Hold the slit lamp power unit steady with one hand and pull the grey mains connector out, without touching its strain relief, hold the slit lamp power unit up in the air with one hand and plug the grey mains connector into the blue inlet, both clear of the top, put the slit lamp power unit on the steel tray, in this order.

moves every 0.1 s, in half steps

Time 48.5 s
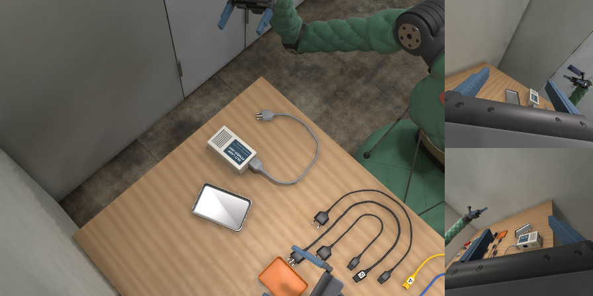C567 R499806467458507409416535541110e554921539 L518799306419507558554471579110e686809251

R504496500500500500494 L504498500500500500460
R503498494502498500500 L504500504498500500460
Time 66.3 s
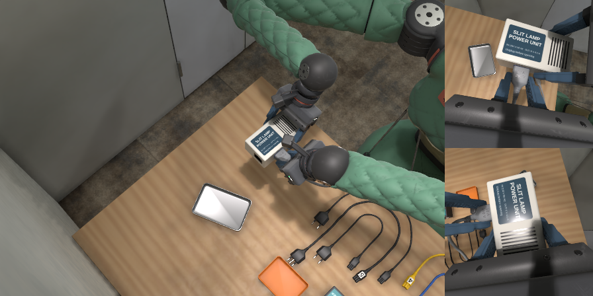C567 R523820395462586466433500574075e501827517 L526818378462583541573500568029e654732301

R504494498498498502500 L504498504502500500500
R502494502500500502500e501494508 L508498501500500500500
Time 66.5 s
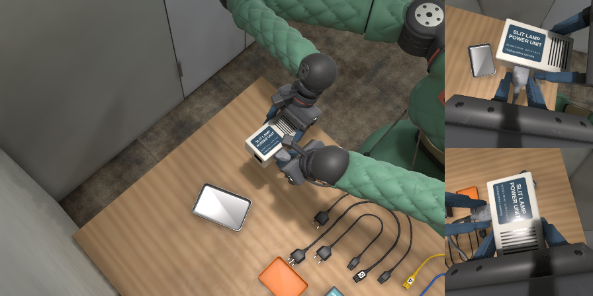C567 R523820395462586465433500574075e501827517 L526818378462583541573500568029e654732301

R500494504500502502500e505488513 L508498497
R500492504e503492506 L508496497
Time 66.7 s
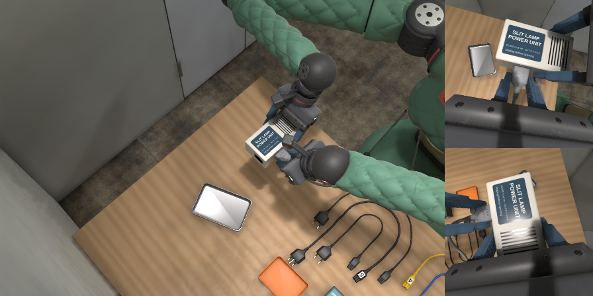C567 R523820395462586466433500574075e502825519 L526819379461583541573501568029e654731301

R498494504500504502500e502502504
Re500500500
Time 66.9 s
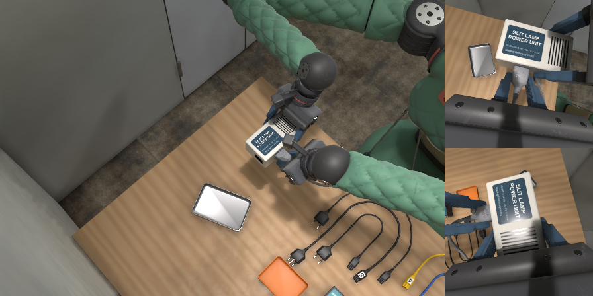C567 R523820395462586465432500574075e502825519 L526819379461583541573501568029e654731301

hold
hold
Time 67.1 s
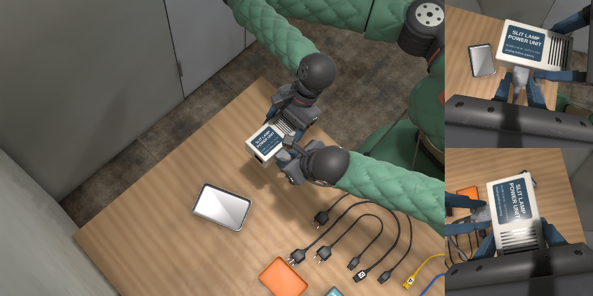C567 R523820395463586465432500574075e502825519 L526819379461583541573501568029e654732301

R500492504 L504496500500500500500
hold
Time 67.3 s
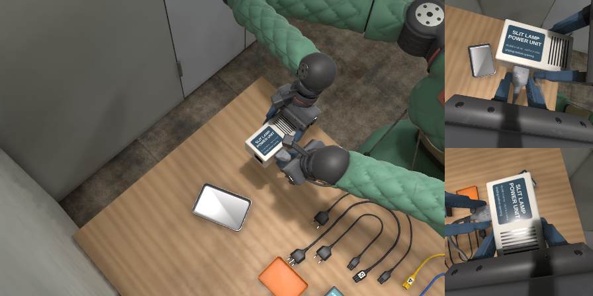C567 R523820395462586466433500574075e502825519 L526819379461583541573501568029e654731301

R500492502
hold
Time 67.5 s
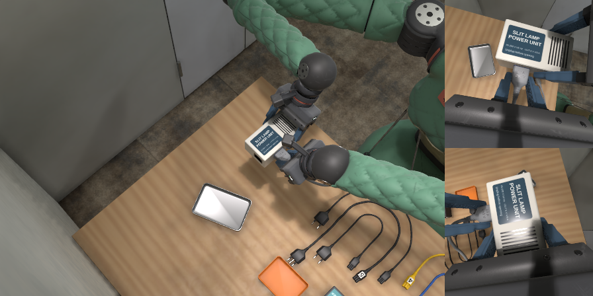C567 R523820396462586466433500574075e502825519 L526819379461583541573501568029e654731301

L504496500500500500500
hold
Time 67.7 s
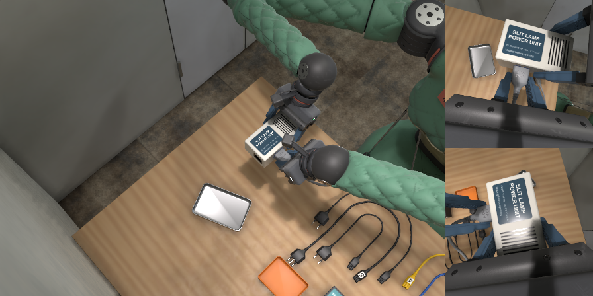C567 R522820396462586466433500574075e502825519 L526819379461583541573501569029e654731301

hold
hold
L504496500500500500500
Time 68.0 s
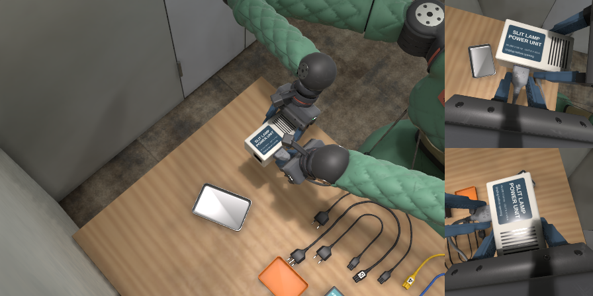C567 R522820396462586466433500575075e502825519 L526819379461583540573501569029e654731301

hold
hold
hold
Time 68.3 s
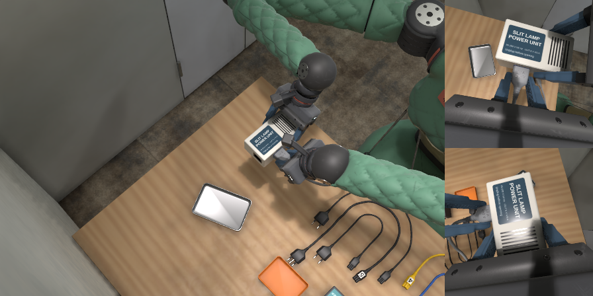C567 R522820396462586466433500575075e502825519 L526819379461583540573501569029e654731302

hold
L508496497500502498511
